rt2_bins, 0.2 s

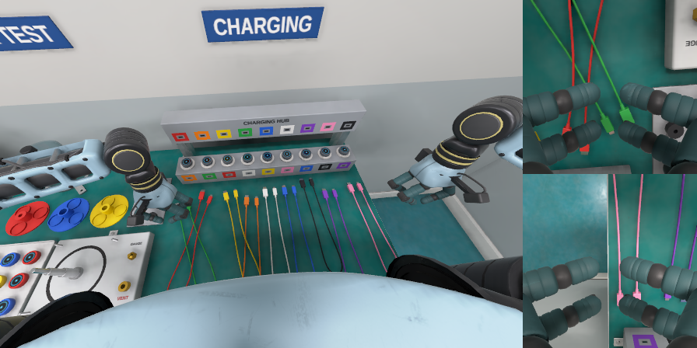R 269 -404 919, -20 0 -98, 0 100 0, 14, tips 19 -15 109, 19 15 109, -19 15 109, -19 -15 109. L 299 221 870, -24 3 -97, 9 100 1, 14, tips 19 15 109, 19 -15 109, -19 -15 109, -19 15 109. Base. Head -6 57. Camera 121 -7 1331, 54 -5 -84, -10 -100 0

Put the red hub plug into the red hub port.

0 128 128 128 128 128 128 223 128 128 128 128 128 128 128 128 128 128 128 128 133 113 114 128 130 124 224 128 128 128 128 128 128 128 128 128 128 128 128 128 128 128 128 128
